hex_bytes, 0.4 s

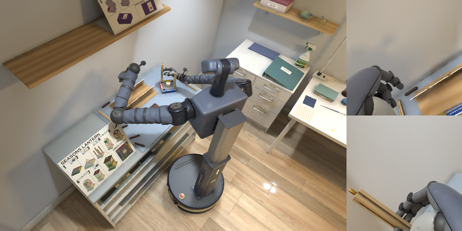R -37 1265 1422, -98 0 -19, -19 -1 98, 11, tips 15 32 125, 23 58 125, 6 58 126, -10 43 56, -22 42 51. L -274 1096 1111, 0 100 0, 79 0 -62, 54, tips 15 1 124, 15 -94 125, 6 -43 75, -10 -40 66, -21 -39 60. Base. Camera 1415, 3 79 61, 100 -4 0

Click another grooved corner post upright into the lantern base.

79C80A7FB8577AB803FFF800800800800800800800800800800800800800800800800800800800800800700800800800800800800800800800800800800800800800800800800
